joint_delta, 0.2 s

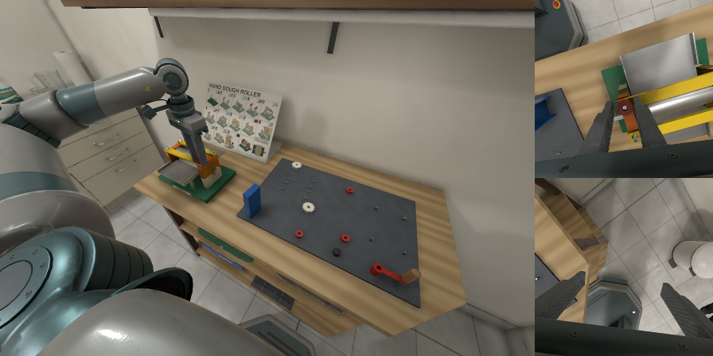R joints 72 80 -49 127 -78 110 -88, 405 -444 185, 0 0 -100, -69 -72 0, 128. L joints 102 83 -89 120 -82 101 -151, 439 485 159, 0 0 -100, 16 99 0, 34. Torso joints 616. Base. Head 29 44. Camera 126 41 545, 63 35 -70, 49 -87 0

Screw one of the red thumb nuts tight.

R500499500499500501500500 L490501510499502501834505 B500500500 E500500
